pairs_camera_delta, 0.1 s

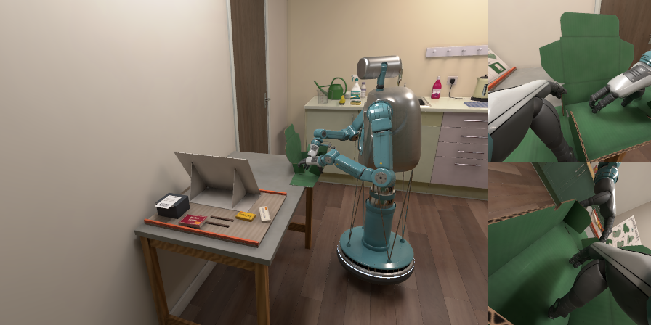R 425 18 1955, -24 85 46, -43 33 -84, 91, tips 13 -6 124, 20 100 125, 4 99 125. L 413 27 1805, 17 45 88, 95 17 -27, 96, tips -12 14 117, 24 -119 117, 4 -121 118. Base. Camera 771, -6 -93 -37

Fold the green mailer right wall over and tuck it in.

R: position x=+2 y=+10 z=+7 rotation rx=+0.5 ry=+0.4 rz=-0.9 grip=-3 thumb thumb_x=+3 thumb_y=+2 thumb_z=+1 index index_x=+2 index_y=-2 index_z=+0 middle middle_x=+0 middle_y=+0 middle_z=+0 | L: position x=+4 y=+7 z=-2 rotation rx=+0.3 ry=+2.4 rz=+0.6 thumb thumb_x=+1 thumb_y=+0 thumb_z=+0 index index_x=-2 index_y=+0 index_z=+0 middle middle_x=+0 middle_y=+3 middle_z=+1 | base forward=+0 left=+0 turn_left=+0.0
